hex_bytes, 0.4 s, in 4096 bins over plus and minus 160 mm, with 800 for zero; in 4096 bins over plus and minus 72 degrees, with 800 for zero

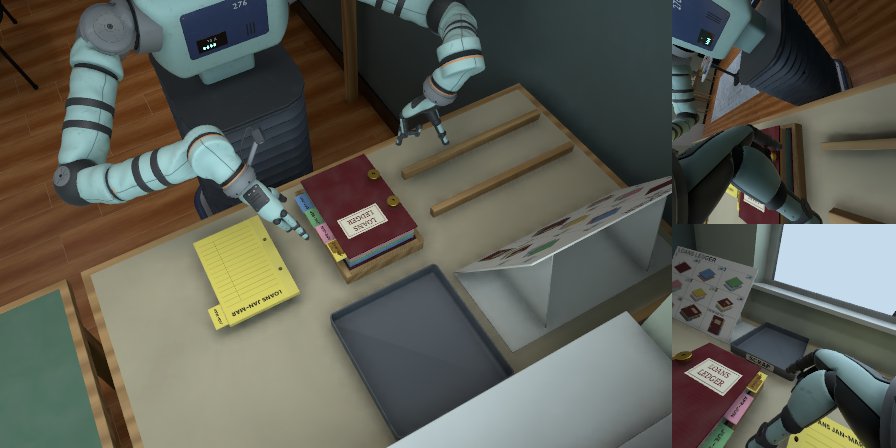R -122 877 613, 44 87 23, 46 0 -89, 60, tips 13 -11 103, 13 88 104, 5 36 63. L 132 884 800, 16 94 -31, 94 -25 -25, 60, tips 13 11 103, 13 -88 104, 5 -37 62. Base. Camera 1809, -4 83 56, 100 5 0

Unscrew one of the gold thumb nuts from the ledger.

7F87FB7F98008008004068008008008008008008008008004BE4906F194797578D408800800800800800800800800800800800800
